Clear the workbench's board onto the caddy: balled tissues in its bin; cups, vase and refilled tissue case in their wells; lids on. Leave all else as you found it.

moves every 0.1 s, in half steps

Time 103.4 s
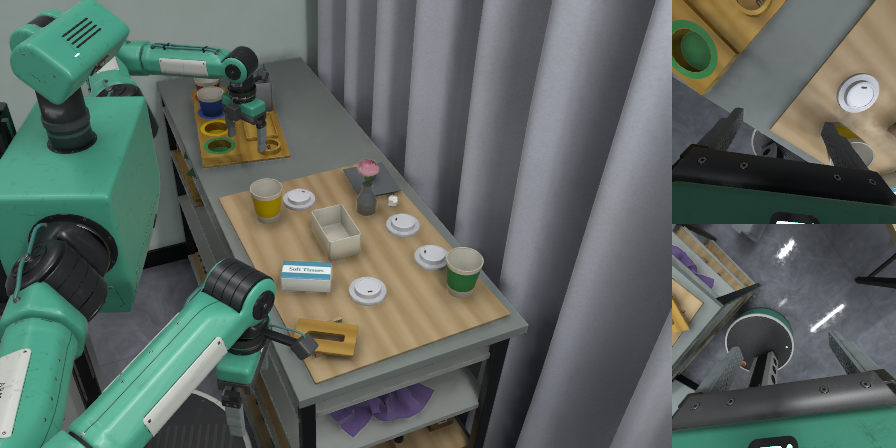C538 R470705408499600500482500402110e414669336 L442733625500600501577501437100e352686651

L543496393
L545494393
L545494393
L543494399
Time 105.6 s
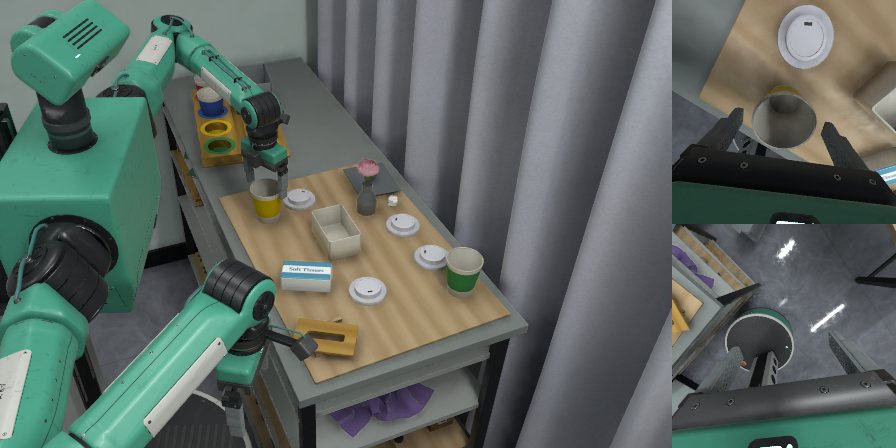C538 R470705408499600500482500402110e414670336 L457744592500600500577500437100e394676660

L496538500
L498518500
hold
hold
L498498500500502500469
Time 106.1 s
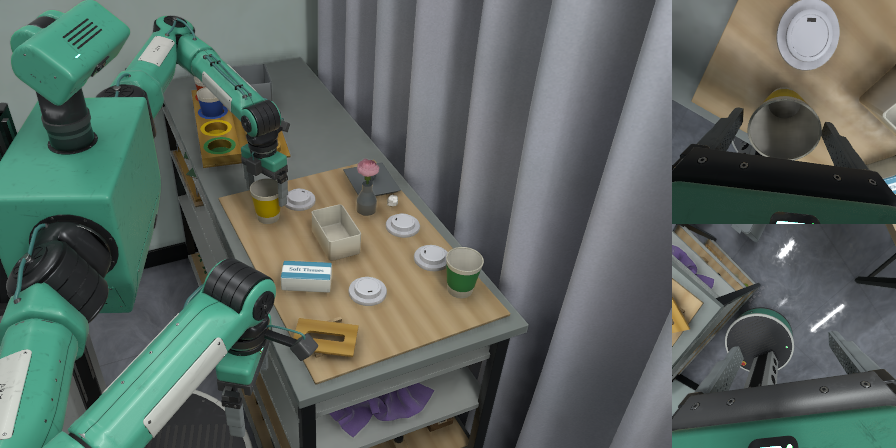C538 R470705408500600500482500402110e414670336 L456748592500600500577500437100e395676660

hold
hold
hold
L498496502
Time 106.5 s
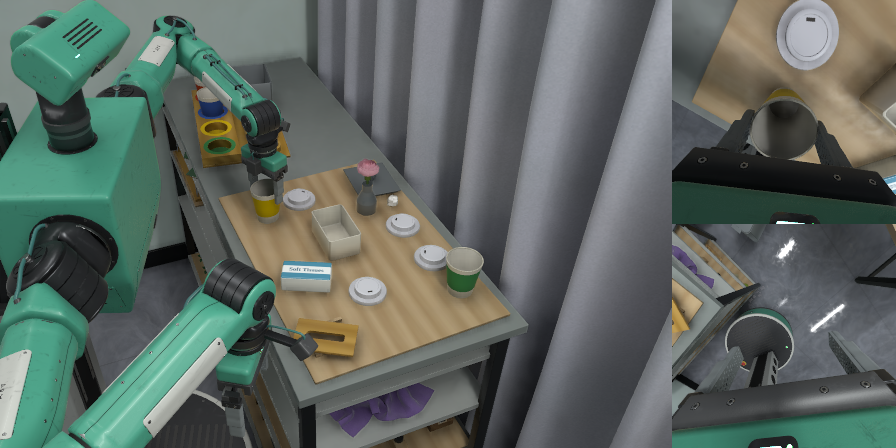C538 R470705408500600500482500402110e414670336 L456748592500600500577500436073e395676660

L498480502
L496464508
L488460524500500500497
L477466544
